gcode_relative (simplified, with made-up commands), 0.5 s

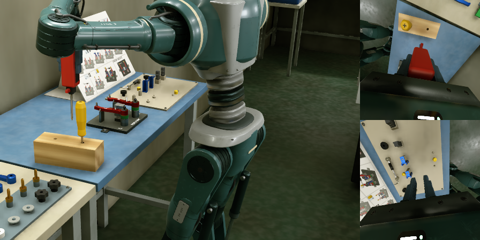R 423 -321 146, 0 0 -100, -99 -17 0, 19. L 354 276 262, 1 0 -100, 96 28 1, 42. Base. Camera -663 1384 734, 46 -80 -39, -86 -52 4

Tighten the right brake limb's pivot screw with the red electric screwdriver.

T2 G91 G1 X-2.0 Y-120.9 Z0.4 A0.1 B0.0 C-2.8 S31.8
